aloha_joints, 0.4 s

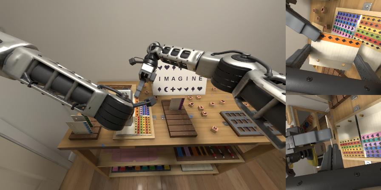R joints 92 10 -94 52 -40 99 -34, 445 11 162, -62 41 -67, 73 -1 -68, 1. L joints 111 19 -114 133 49 -85 30, 408 47 132, 73 -1 -68, -68 1 -73, 99. Torso joints 408. Base. Head -2 40. Camera 125 -3 430, 76 -3 -65, -3 -100 0
[1.936, 0.335, -1.988, 2.323, 0.862, -1.485, 0.531, 0.90, 1.600, 0.172, -1.633, 0.912, -0.698, 1.732, -0.598, 0.01, 0.408, 0.000, 0.000, 0.000, -0.034, 0.706]

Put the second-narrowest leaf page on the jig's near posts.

[1.936, 0.335, -1.987, 2.324, 0.862, -1.485, 0.531, 0.85, 1.600, 0.172, -1.633, 0.912, -0.698, 1.732, -0.598, 0.18, 0.408, 0.000, 0.000, 0.000, -0.034, 0.706]
